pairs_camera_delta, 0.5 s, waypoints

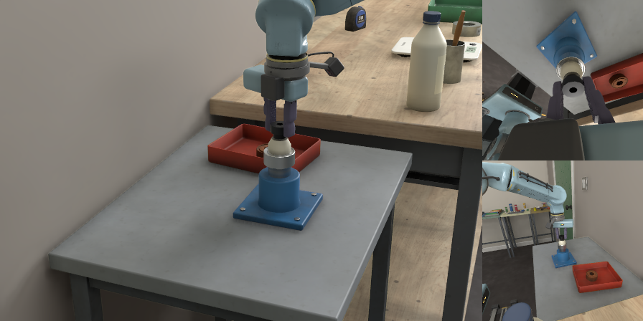R 72 -52 1113, 2 91 41, -70 -28 66, 28. Camera 555, -1 -91 -41

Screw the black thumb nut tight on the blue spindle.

position x=-15 y=+2 z=-3 rotation rx=+1.3 ry=+56.9 rz=+26.2 grip=-6
